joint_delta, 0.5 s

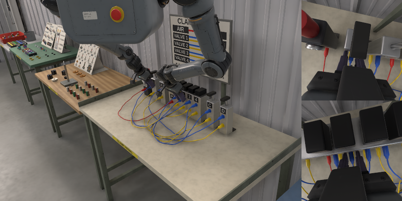R joints 22 18 -70 80 9 -77 92, 455 -96 113, 41 -27 -87, -56 -83 -1, 25. L joints 54 23 -96 54 -22 -10 78, 612 138 114, 43 -29 -86, -56 -83 0, 25. Torso joints 728. Base. Camera -850 -446 774, 83 34 -44, 33 -94 -9

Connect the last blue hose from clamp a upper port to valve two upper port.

R510512441581535425520500 L513604491668496441526501 B500500500
